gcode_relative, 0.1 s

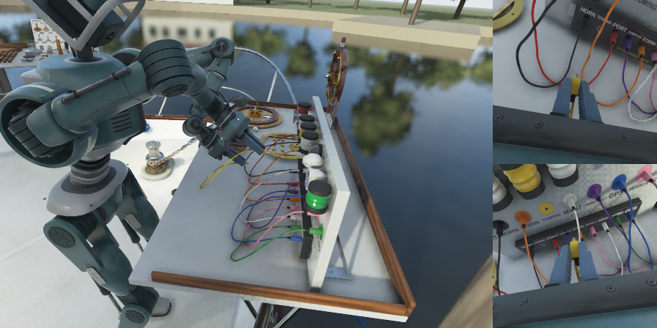R 503 21 1090, 80 -13 -59, -16 -99 1, 12. L 437 141 969, 81 7 -59, 14 -99 8, 13. Base. Camera 516 -734 1494, -6 85 -52, 99 10 6

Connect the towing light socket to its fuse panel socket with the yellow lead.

T1 G91 G1 X15.3 Y7.5 Z-4.3 A0.1 B0.0 C1.9 S0.3
T2 G91 G1 X20.2 Y-4.3 Z-3.5 A-0.1 B-0.2 C-1.6 S0.4
